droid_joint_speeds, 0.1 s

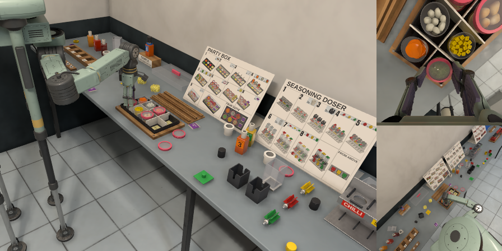R joints 99 90 -81 132 -83 96 72, 522 -192 60, 0 0 -100, -62 -79 -1, 57. Torso joints 614. Base. Camera 63 -1466 819, 44 71 -55, 87 -49 7

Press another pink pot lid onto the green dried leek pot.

[0.00, 0.00, 0.00, 0.00, 0.00, 0.00, 0.00, 0.66, 0.000, 0.000, 0.000, 0.00]
